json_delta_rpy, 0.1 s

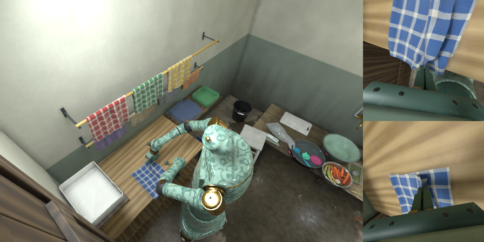R 511 -141 844, 29 34 -90, -48 -76 -44, 2. L 319 -20 845, 31 31 -90, -49 -76 -43, 2. Base. Camera 188 573 2275, 7 -64 -76, -99 -16 4

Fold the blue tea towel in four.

{"right": {"position": {"x": -1.5, "y": -2.7, "z": -3.1}, "grip": 0.00}, "left": {"position": {"x": -1.6, "y": -1.9, "z": -3.8}, "rotation": {"roll": 0.2, "pitch": 0.2, "yaw": 0.1}, "grip": 0.00}}
